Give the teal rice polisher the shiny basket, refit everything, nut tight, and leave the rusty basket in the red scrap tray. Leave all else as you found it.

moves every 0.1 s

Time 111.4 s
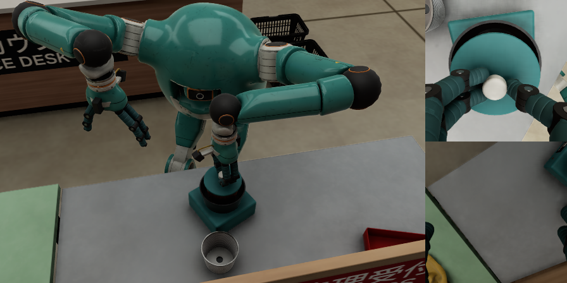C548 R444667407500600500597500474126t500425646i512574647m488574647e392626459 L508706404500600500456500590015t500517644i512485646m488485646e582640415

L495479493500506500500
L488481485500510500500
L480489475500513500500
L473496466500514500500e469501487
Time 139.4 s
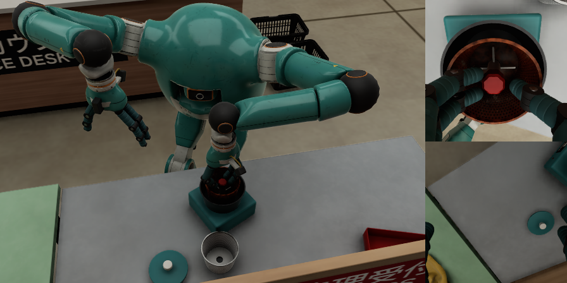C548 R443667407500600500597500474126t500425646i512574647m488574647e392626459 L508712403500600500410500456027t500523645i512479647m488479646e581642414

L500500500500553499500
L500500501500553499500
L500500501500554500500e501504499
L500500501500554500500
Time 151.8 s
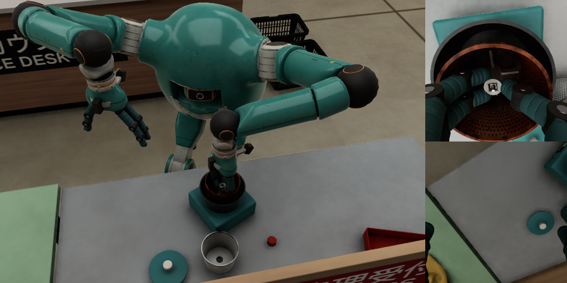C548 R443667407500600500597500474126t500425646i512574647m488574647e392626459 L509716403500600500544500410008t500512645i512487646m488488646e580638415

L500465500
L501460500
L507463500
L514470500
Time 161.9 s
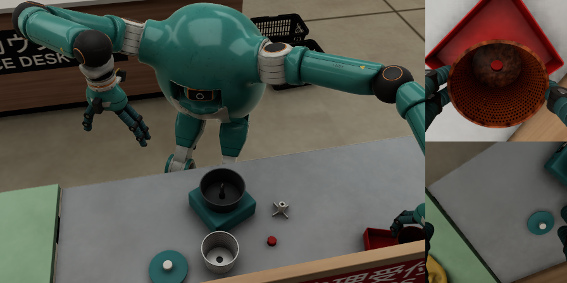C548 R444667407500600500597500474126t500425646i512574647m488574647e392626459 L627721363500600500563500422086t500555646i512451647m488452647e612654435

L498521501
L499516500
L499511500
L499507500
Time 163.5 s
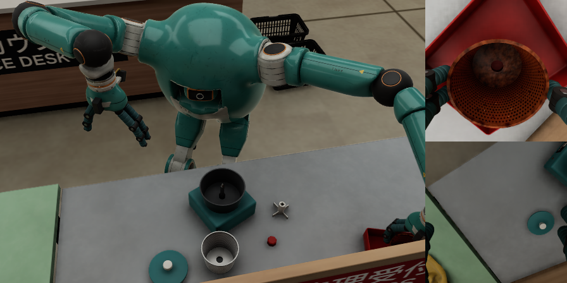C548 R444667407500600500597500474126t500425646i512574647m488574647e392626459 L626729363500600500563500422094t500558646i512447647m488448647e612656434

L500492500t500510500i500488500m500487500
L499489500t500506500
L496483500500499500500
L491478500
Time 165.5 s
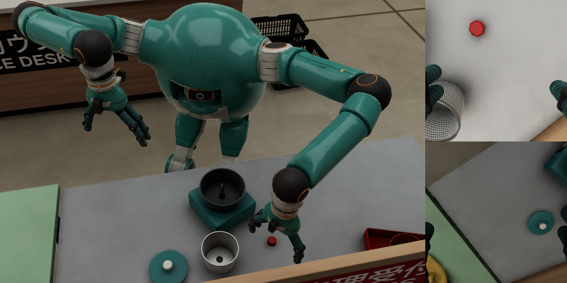C548 R444667407500600500597500474126t500425646i512574647m488574647e392626459 L538719363500600500573500431113t500566646i512436647m488436647e590646417

L447500500500498500500
L448500500500498501500
L452500501500498501500
L457500501500498500500
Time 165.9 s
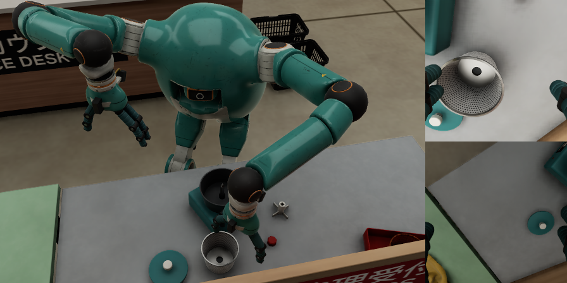C548 R444667407500600500597500474126t500425646i512574647m488574647e392626459 L516719363500600500575500434113t500566646i512436647m488436647e575645409

L464500500500498500500
L473500500500498501500
L486500500
L496500500
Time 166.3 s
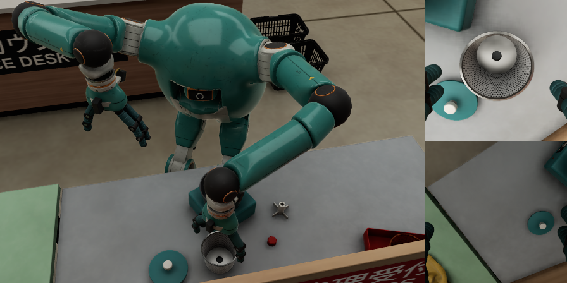C548 R443667407500600500597500474126t500425646i512574647m488574647e392626459 L506719363500600500576500435113t500566646i512436647m488436647e565646406

hold
hold
L501508501
L502517501
L502521501e499505498
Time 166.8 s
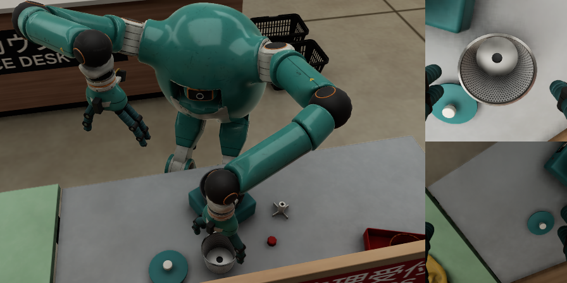C548 R443667407500600500597500474126t500425646i512574647m488574647e392626459 L507723363500600500576500435113t500566646i512436647m488436647e566647406

L501520501t500495500i500503500m500504500
L500516501t500487500i500510500m500511500
L500513500i500510500m500511500
L500507500t500491500i500510500m500511500
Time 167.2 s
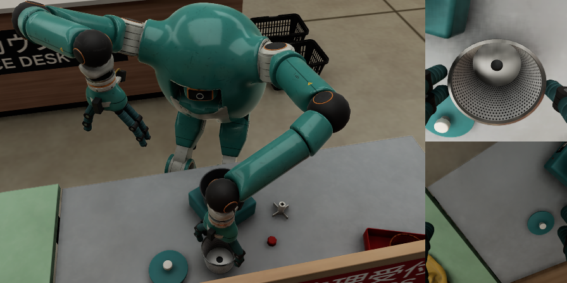C548 R443667407500600500597500474126t500425646i512574647m488574647e392626459 L507730363500600500576500435094t500556646i512444647m488445647e565650405

Li500509500m500504500
Lt500496500i500503500m500504500
Lt500506500i500499500m500501500
Lt500501501i500502500m500504500
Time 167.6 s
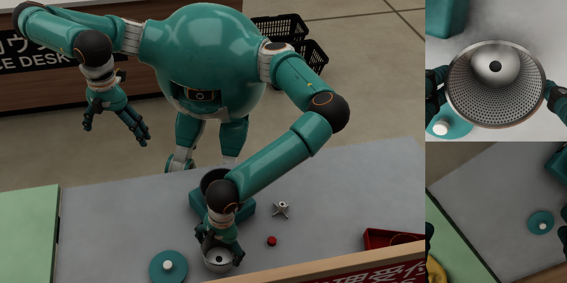C548 R443667407500600500597500474126t500425646i512574647m488574647e392626459 L507730363500600500576500435089t500554646i512448647m488448647e565650405

Lt500495501i500506500m500507500
L500498500t500487500i500511500m500512500
L500488500
L500476500500501500500t500489500i500510500m500512500
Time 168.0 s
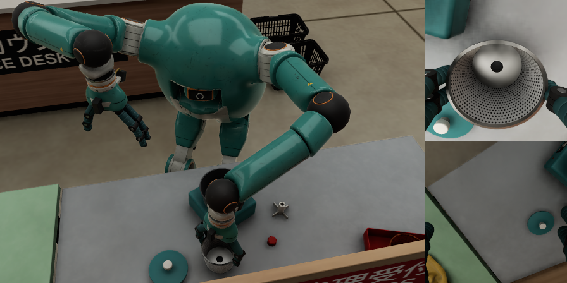C548 R444667407500600500597500474126t500425646i512574647m488574647e392626459 L507729363500600500576500435086t500554646i512451647m488451647e565649405

L500464501500502500500i500511500
L501456503500503500500
L501452508500503499500t500489500
L501453513500503499500
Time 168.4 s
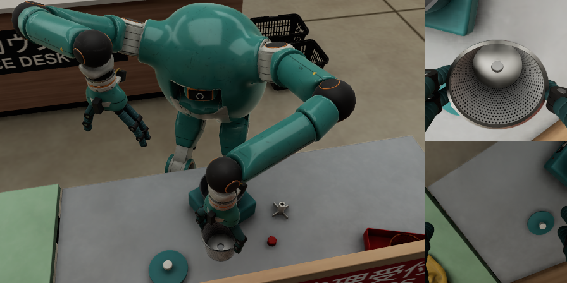C548 R444667407500600500597500474126t500425646i512574647m488574647e392626459 L507710365500600500574500432086t500554646i512451647m488451647e567642408

L500457521500503500500e508478512
L501464528500502500500
L502474537500502500500
L502485544501503500500
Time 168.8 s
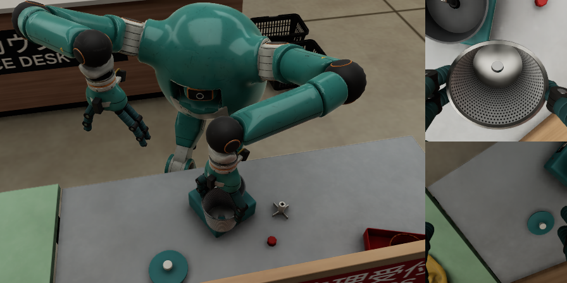C548 R443667407500600500597500474126t500425646i512574647m488574647e392626459 L508695377500600499571500430086t500554645i512451647m488451647e573634414

L502493546501503500500
L502497545501503499500e516500507
L502499539
L502502532501502500500
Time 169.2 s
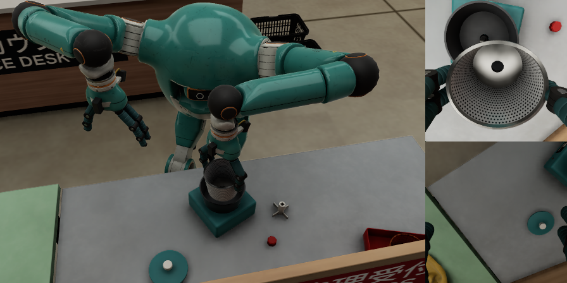C548 R444667407500600500597500474126t500425646i512574647m488574647e392626459 L508693396501600500568499427086t500554645i512451647m488451647e579633417

L501506523500503500500
L501509515500503500500
L500507508
hold
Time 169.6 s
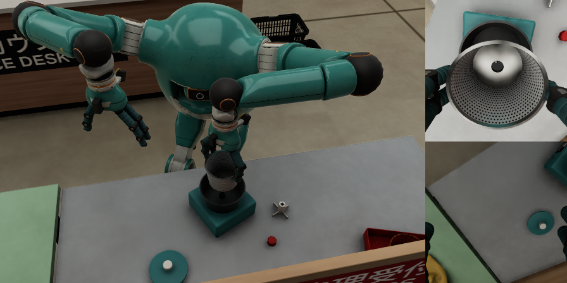C548 R444667407500600500597500474126t500425646i512574647m488574647e392626459 L509695404500600499565499424086t500554645i512451647m488451647e581633418

L500500500501500500500
hold
L500501499
L499509500
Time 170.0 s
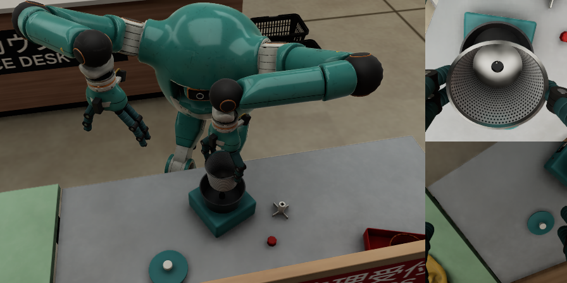C548 R444667407500600500597500474126t500425646i512574647m488574647e392626459 L509696404500600500565500424086t500554645i512451647m488451647e581633418

L499517500
L499522500
L500523500
L500520500
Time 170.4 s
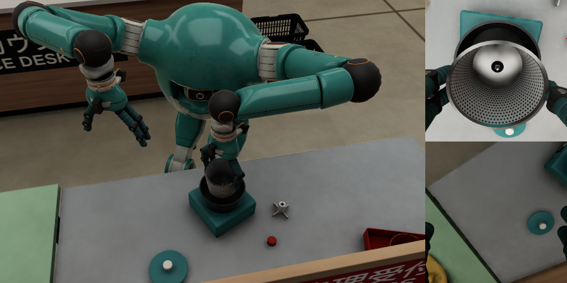C548 R444667407500600500597500474126t500425646i512574647m488574647e392626459 L508705404500600500565500424086t500554645i512451647m488451647e581636416

L500515500
L500508500
hold
L500500500
hold
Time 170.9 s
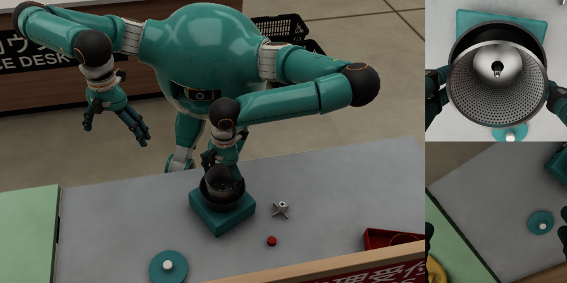C548 R444667407500600500597500474126t500425646i512574647m488574647e392626459 L508709404500600500565500424086t500554645i512451647m488451647e581638415

hold
L500500500
L499502500
L499504500
L500505500
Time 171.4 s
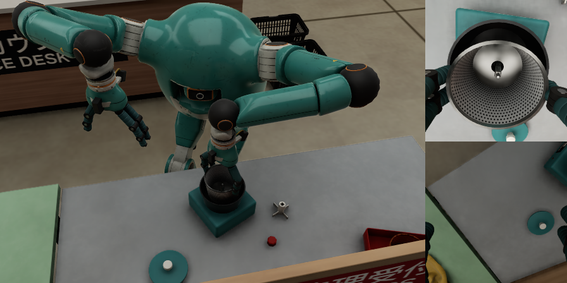C548 R443667407500600500597500474126t500425646i512574647m488574647e392626459 L508710404500600500565500424086t500554645i512451647m488451647e580638415

L500505500
L500505500
L500506500
L500506500
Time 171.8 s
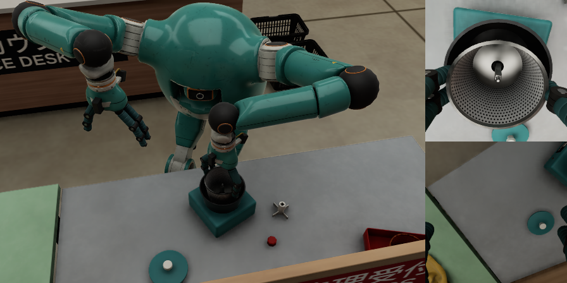C548 R444667407500600500597500474126t500425646i512574647m488574647e392626459 L508713404500600500565500424086t500554645i512451647m488451647e580639414

L500505500
L500505500e500497501
L500506500e499499500
L500499500t500488501i500509500e501503499
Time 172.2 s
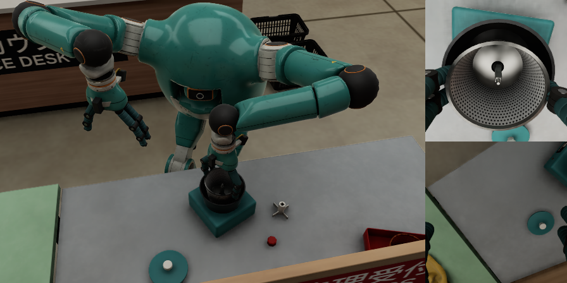C548 R444667407500600500597500474126t500425646i512574647m488574647e392626459 L508714404500600500565500424085t500554645i512452647m488452647e580639414

hold
hold
L500500500
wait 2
Lt500493501i500505500m500506500
Lt500499500i500501500m500501500
Lt500501500i500499500m500499500
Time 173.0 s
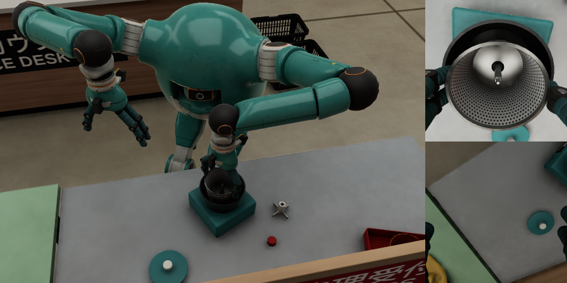C548 R444667407500600500597500474126t500425646i512574647m488574647e392626459 L508713404500600500565500424087t500555646i512451647m488451647e580640414

L500499500t500502500i500498500m500498500
L500498500t500503500i500496500m500497500
L500496500t500506500i500493500m500493500
L500492500t500509500i500489500m500489500
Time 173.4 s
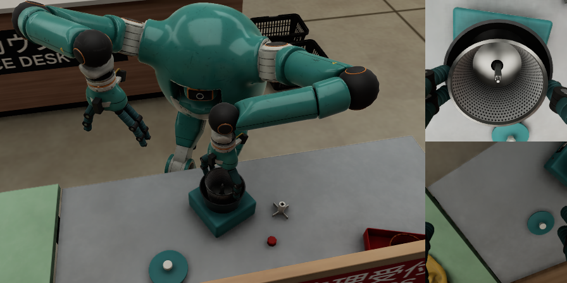C548 R444667407500600500597500474126t500425646i512574647m488574647e392626459 L508712404500600500565500424097t500560646i512446647m488446647e580640414

L501489500t500505500m500491500
L505483500
L511478500t500499500
L524483499
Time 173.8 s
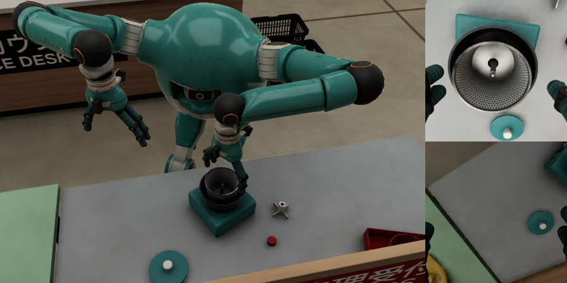C548 R443667407500600500597500474126t500425646i512574647m488574647e392626459 L512704404500600500565500424107t500563646i512439647m488439647e583638417

L537491497t500492500i500503500m500504500
L548497496t500487500i500511500m500511500
L553500497m500511500
L550502497t500493500i500511500m500511500
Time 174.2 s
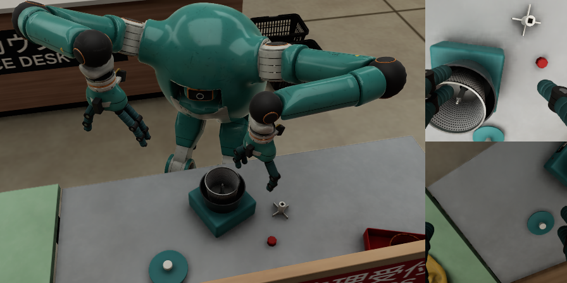C548 R444667407500600500597500474126t500425646i512574647m488574647e392626459 L533703403500600500565500424086t500551646i512448647m488448647e600642427

L544505497t500496500i500511500m500512500
L536518497t500497500i500511500m500512500
L529531498t500495500i500511500m500512500
L522539498t500493500i500511500m500512500
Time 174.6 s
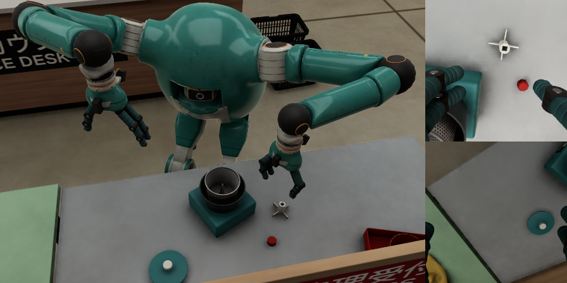C548 R444667407500600500597500474126t500425646i512574647m488574647e392626459 L548713402500600501565501424069t500547646i512461647m488462647e612649438

L517541499t500491500i500512500m500512500
L511536500499500500500t500491500i500512500m500512500
L506528499t500489500i500513500m500511500
L502516500t500488500i500506500m500506500
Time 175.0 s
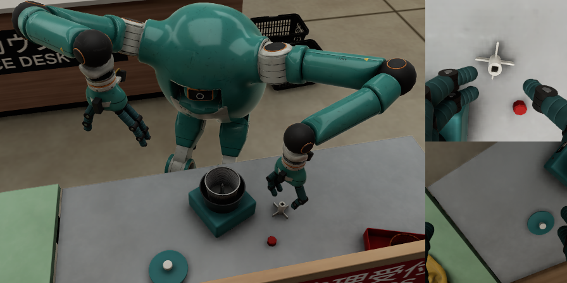C548 R444667407500600500597500474126t500425646i512574647m488574647e392626459 L552727402500600500565500424043t500535646i512475647m488476647e614652440

L500505500t500488500i500506500m500504500
Lt500499499i500503499
Lt500496499i500506499m500505499
L500501500t500497500i500501500m500501500
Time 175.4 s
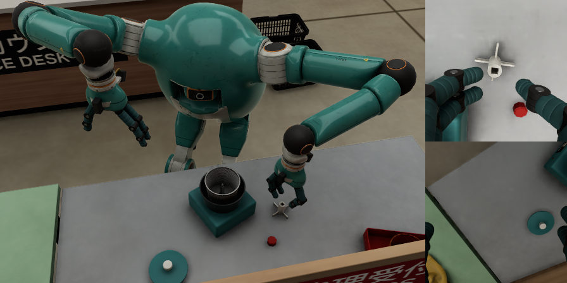C548 R444667407500600500597500474126t500425646i512574647m488574647e392626459 L552728402500600500565500424032t500528645i512480646m488479646e614652439

L500511500t500493499i500503499m500503499
L500521500t500498500i500503500m500503500e497500495
L501522500t500496500i500505500m500505500e495498494
L500517500t500497501e497500495
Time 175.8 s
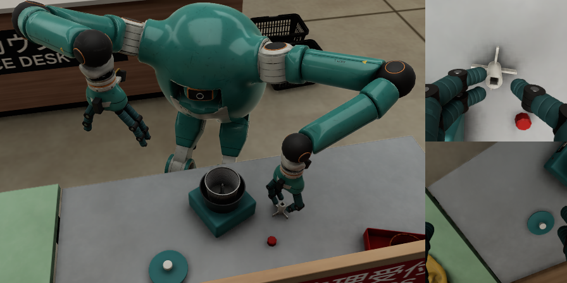C548 R444667407500600500597500474126t500425646i512574647m488574647e392626459 L552735402500600500565500424023t500523645i512483646m488483646e613652438

L500509500t500496500i500504500m500504500
Lt500496500i500505500m500505500
L500500500t500495500
L500500500i500505500m500505500
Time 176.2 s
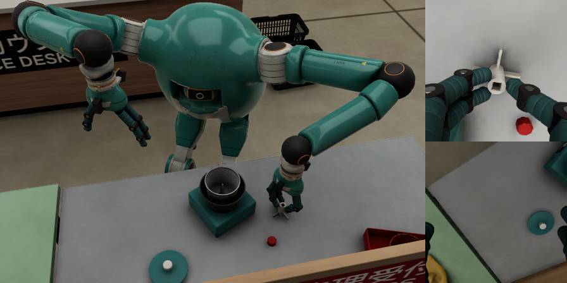C548 R444667407500600500597500474126t500425646i512574647m488574647e392626459 L552737402500600500565500424013t500518645i512488647m488488646e613653437

Lt500495500i500505500m500505500
Lt500501500i500501500m500505500
L500498500t500499500i500501500m500501500
L499488500t500494498i500504498m500503498
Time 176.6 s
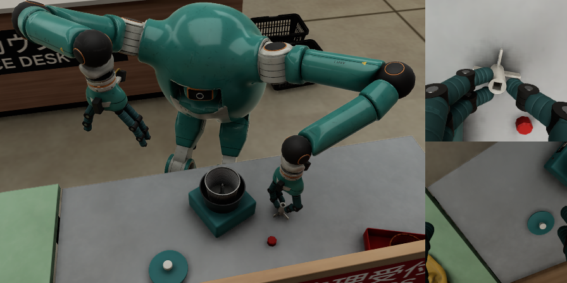C548 R444667407500600500597500474126t500425646i512574647m488574647e392626459 L552736402500600500565500424012t500518646i512489647m488490647e613653437

L496475500t500488496i500508497m500506497
L489463501
L482456501m500507497
L477454502i500508497m500508497
